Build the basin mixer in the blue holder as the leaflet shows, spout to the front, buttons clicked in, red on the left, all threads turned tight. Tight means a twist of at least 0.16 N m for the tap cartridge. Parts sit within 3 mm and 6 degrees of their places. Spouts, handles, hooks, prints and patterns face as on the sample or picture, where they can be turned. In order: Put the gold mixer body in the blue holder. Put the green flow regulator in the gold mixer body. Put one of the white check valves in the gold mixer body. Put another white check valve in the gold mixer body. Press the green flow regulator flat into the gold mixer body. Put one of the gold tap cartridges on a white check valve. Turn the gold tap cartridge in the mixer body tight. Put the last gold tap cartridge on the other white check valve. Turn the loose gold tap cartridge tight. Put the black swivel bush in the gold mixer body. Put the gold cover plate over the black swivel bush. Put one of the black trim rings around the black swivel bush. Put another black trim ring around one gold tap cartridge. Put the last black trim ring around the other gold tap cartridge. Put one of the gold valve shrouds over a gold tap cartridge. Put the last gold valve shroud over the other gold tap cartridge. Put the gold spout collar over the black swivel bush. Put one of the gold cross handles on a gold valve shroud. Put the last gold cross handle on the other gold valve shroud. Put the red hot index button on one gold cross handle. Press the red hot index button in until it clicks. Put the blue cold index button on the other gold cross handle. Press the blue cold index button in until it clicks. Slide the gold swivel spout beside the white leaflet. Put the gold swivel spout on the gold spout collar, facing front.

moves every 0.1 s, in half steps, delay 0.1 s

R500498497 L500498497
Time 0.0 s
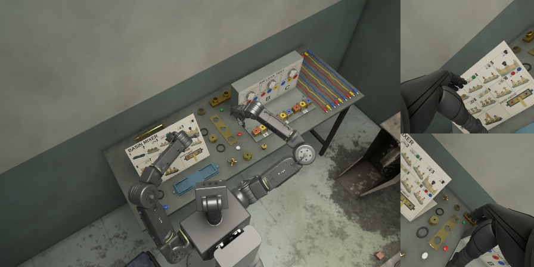C558 R522843474500600500441500581080t513490603i518589604m503590605r489590602l476588586e590823409 L445843441500600500559500419080t513510603i518411604m503410605r489410602l476412586e421792355

R500496497 L500496497
R500488497e499490502 L500490497e500492503
R498478496e500480500 L498478496e502480501
R498466496e500466500 L498466496e502466501
R499454494e500458500 L499454494e502456501
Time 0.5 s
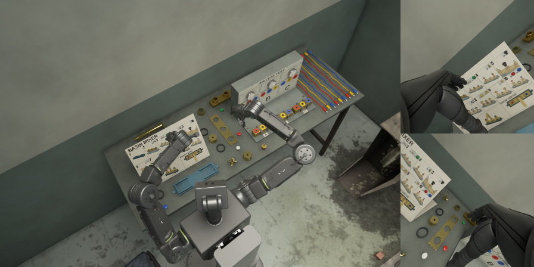C558 R522842474500600500441500581080t513490603i518589604m503590605r489590602l476588586e590821409 L445842441500600500559500419080t513510603i518411604m503410605r489410602l476412586e421791355

R501444496e499450502 L501444496e500452503
R500436497e499446502 L500438497e500450503
R500438497e498446503 L500438497e500450503
R500442497e499446502 L498442496e502448501
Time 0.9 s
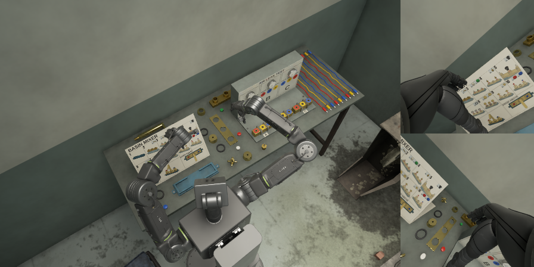C558 R522834474500600500441500581080t513490603i518589604m503590605r489590602l476588586e590813409 L445834441500600500559500419080t513510603i518411604m503410605r489410602l476412586e421783355

R500446497e499448502 L498446496e502448501
R500446497e499448502 L500448497e502448501
R500444497e499448502 L500446497e500450503
R498448496e500450500 L500448497e500450503
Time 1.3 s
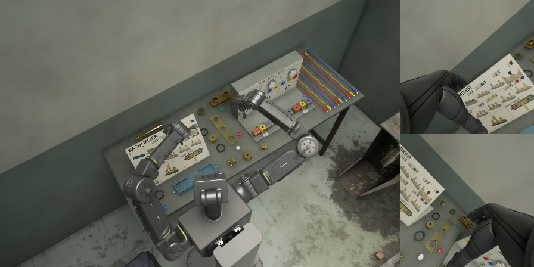C558 R522823474500600500441500581080t513490603i518589604m503590605r489590602l476588586e590804410 L445823441500600500559500419080t513510603i518411604m503410605r489410602l476412586e421774355

R498450496e502450501 L498450496e500450503
R499448494e502450501 L499448494e502448501
R501444496e500448500 L499446494e502448501
R501446496e499448502 L501446496e502450501
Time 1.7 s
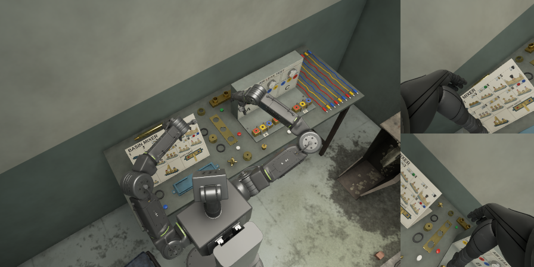C558 R521816474500600500441500581080t513490603i518589604m503590605r489590602l476588586e590795410 L445816441500600500559500419080t513510603i518411604m503410605r489410602l476412586e421765355

R500448497e499450502 L500448497e500450503
R500448497e500450503 L500448497e500450503
R500446497e500448503 L500448497e500448503
R498446496e502448501 L500446497e500448503
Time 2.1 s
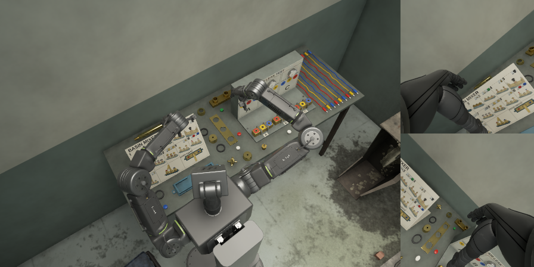C558 R522805474500600500441500581080t513490603i518589604m503590605r489590602l476588586e590786410 L445805441500600500559500419080t513510603i518411604m503410605r489410602l476412586e421756355

R498444496e499446502 L498444496e502446501
R498446496e500448500 L499446494e502448501
R501446496e500450500 L499448494e502450501
R501450496e502452501 L501450496e500452503
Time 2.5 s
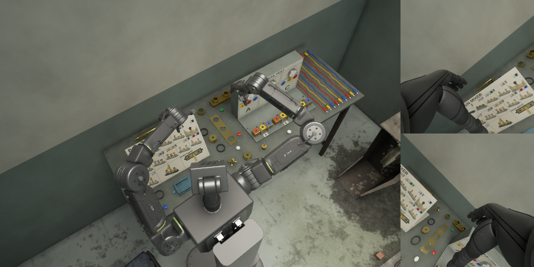C558 R521796474500600500441500581080t513490603i518589604m503590605r489590602l476588586e590776410 L445796441500600500559500419080t513510603i518411604m503410605r489410602l476412586e421747355

R501448496e502450501 L500448497e500450503
R498448496e500450503 L500448497e500448503
R498452496e502450501 L498454496e500448503
R498462496e502458501 L498462496e500454503
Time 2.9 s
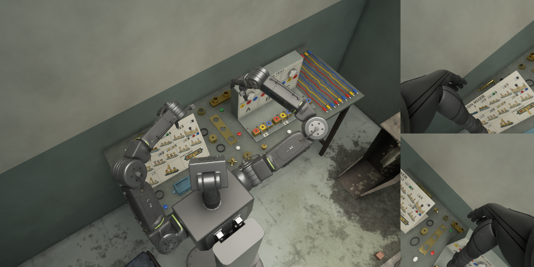C558 R522788474500600500441500581080t513490603i518589604m503590605r489590602l476588586e590768409 L445788441500600500559500419080t513510603i518411604m503410605r489410602l476412586e421738355

R498474496e502470501 L498474496e500468503
hold
R500492497
hold
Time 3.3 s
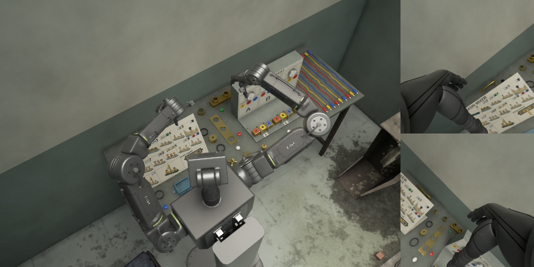C558 R521783474500600500441500581080t513490603i518589604m503590605r489590602l476588586e590762410 L445783441500600500559500419080t513510603i518411604m503410605r489410602l476412586e421732355

hold
hold
R499498494
B503497496
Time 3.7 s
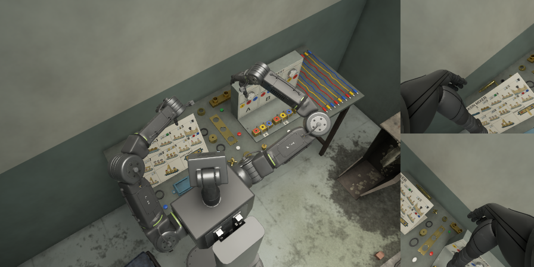C558 R522782474500600500441500581080t513490603i518589604m503590605r489590602l476588586e590762410 L445783441500600500559500419080t513510603i518411604m503410605r489410602l476412586e421732355

B508490490
B515483483
B521476476
B526469469
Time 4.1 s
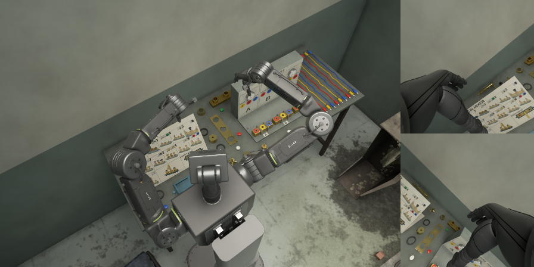C558 R525782476500600500443500582080t513490603i518589604m503590605r489590602l476588586e593762412 L448782445500600500557500418080t513510603i518411604m503410605r489410602l476412586e423732362

B531462463
B535457458
B538453454
B541449450
